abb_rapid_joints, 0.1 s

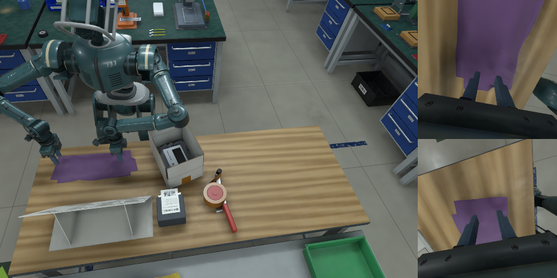R joints 71 57 -90 119 69 -79 -34, 391 -225 58, 8 0 -100, -99 -13 -8, 37. L joints 78 31 -99 116 -111 81 7, 366 76 58, 8 1 -100, -99 -14 -8, 30. Torso joints 404. Base. Camera 1103 461 1167, -61 4 -79, -1 100 5
T_ROB_R: MoveAbsJ [71.0,57.2,-90.3,119.0,68.8,-79.1,-33.7], vmax, fine, tool0;
T_ROB_R: g_MoveTo 37.4;
T_ROB_L: MoveAbsJ [77.6,30.5,-99.1,116.3,-111.1,81.4,7.0], vmax, fine, tool0;
T_ROB_L: g_MoveTo 30.3;
Set_torso [403.8];
Set_base [0.0,0.0,0.0];

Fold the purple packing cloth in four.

T_ROB_R: MoveAbsJ [71.3,54.7,-89.6,112.7,71.5,-79.3,-37.3], vmax, fine, tool0;
T_ROB_L: MoveAbsJ [77.6,31.3,-98.1,110.5,-107.5,80.0,-0.1], vmax, fine, tool0;
Set_base [0.0,0.1,0.0];
